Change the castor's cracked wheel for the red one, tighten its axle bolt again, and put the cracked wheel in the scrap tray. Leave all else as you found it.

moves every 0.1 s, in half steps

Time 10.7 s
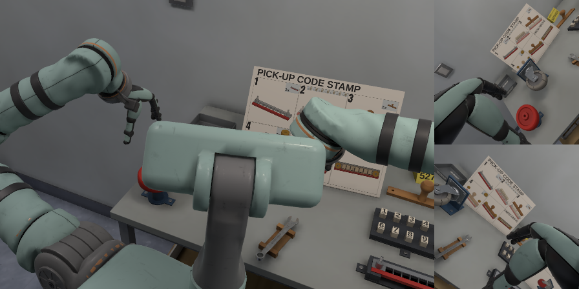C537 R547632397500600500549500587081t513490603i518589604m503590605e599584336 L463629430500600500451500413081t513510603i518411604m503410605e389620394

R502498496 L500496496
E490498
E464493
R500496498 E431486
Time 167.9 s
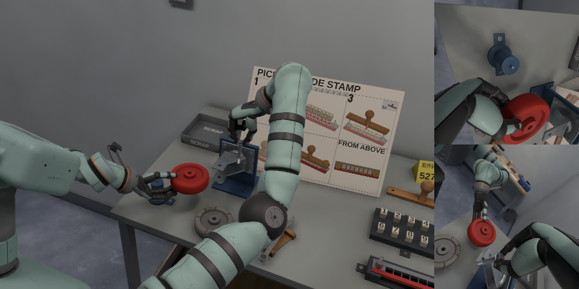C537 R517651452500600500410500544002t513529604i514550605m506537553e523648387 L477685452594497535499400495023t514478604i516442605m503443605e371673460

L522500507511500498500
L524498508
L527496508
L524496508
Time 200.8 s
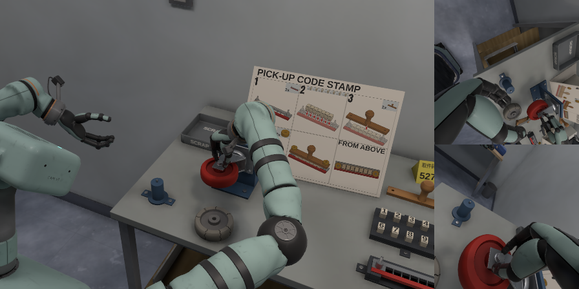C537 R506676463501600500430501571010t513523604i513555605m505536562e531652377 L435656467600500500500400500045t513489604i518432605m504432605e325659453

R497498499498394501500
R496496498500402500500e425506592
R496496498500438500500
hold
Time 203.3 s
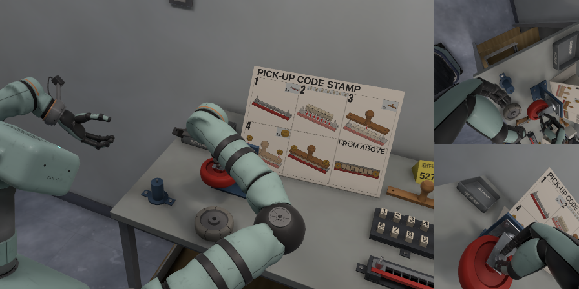C537 R505677463499600500557501582002t511529604i513550604m506537554e528643378 L435656466600500499500400500045t513489604i518432605m504432605e325659453

R499498498499606498500
R499498498499606498500
R499498498499608498500
R499498498496608498500e391446560
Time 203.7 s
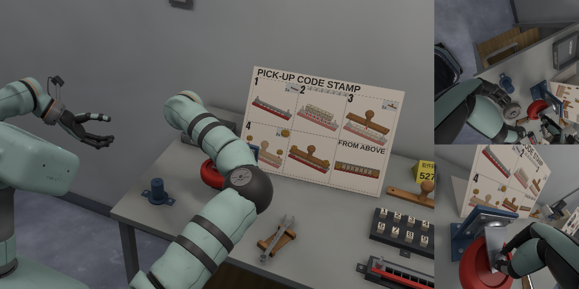C537 R505677463499600500599501515002t512529604i513550604m506538553e513632390 L435656466600500499500400500045t513489604i518432605m504432605e325659453

R501498497496600498500t504509497i501492498e387460558
R499496498501562497500
R502496499501522497500
R502496496
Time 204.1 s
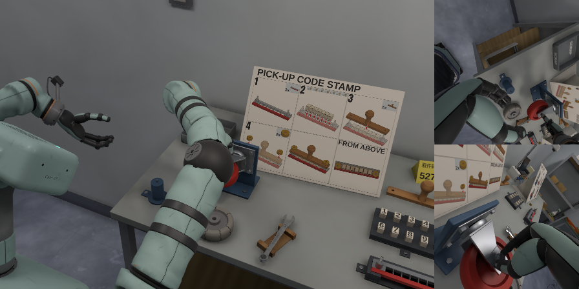C537 R505677463500600500594500467002t512530604i513551605m506538553e498626397 L435656467600500499500400500045t513489604i518432605m504432605e325659453

hold
Rt502507498i501493498
R501496497500496500500t500502499i500498499e495500503
R501498497500488500500t500499500i500501500e499496498
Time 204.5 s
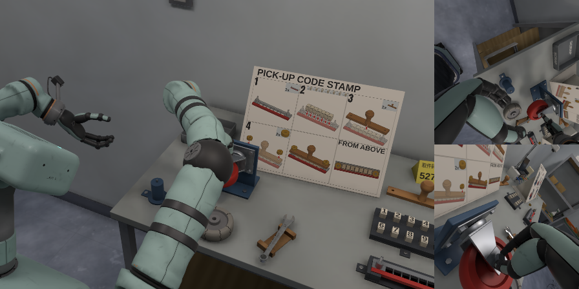C537 R505677463500600500595500468003t513529604i513551605m506538553e497625397 L435656467600500499500400500045t513489604i518432605m504432605e325659453

R501498497500452500500t500499500i500501500
R501498497501414502500t500498500i500502500
R502498496501398502500t500497500i500502500
R502496496501396502500t500498500
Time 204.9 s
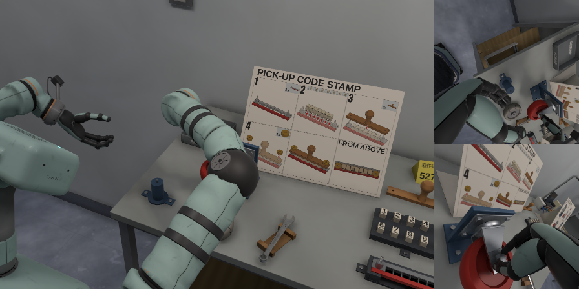C537 R505677463500600499597500522007t512526604i513553605m506538553e511626388 L435656467600500499500400500045t513489604i518432605m504432605e325659453

R501496497501396502500
R501498497501396502500t500499500m500499503
R501498497501396502500t500498500m500499506
R502498496501394502500i500501500m500499505
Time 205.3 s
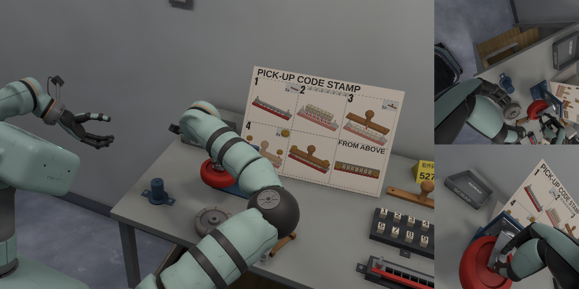C537 R505677463500600499552500585008t512525604i513554605m506537556e527637376 L435656467600500499500400500045t513489604i518432605m504432605e325659453

R502498496501394502500
R501498497499396503500m500500502
R502498499499396503500
R500498500499396503500m500500502
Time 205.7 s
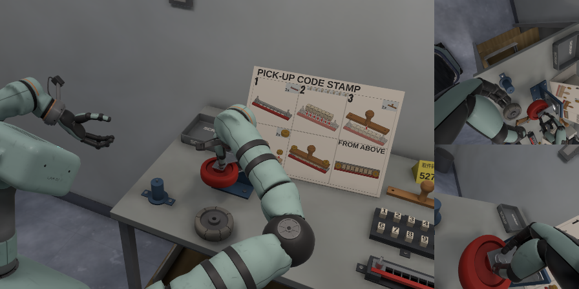C537 R505676463501600499475501597009t512524604i513555605m506536559e533647372 L435656466600500499500400500045t513489604i518432605m504432605e325659453

R500500500499396503500
R499500498499394503500m499500502
R498498497501394502500
R496496498500402500500m500500502e429512592
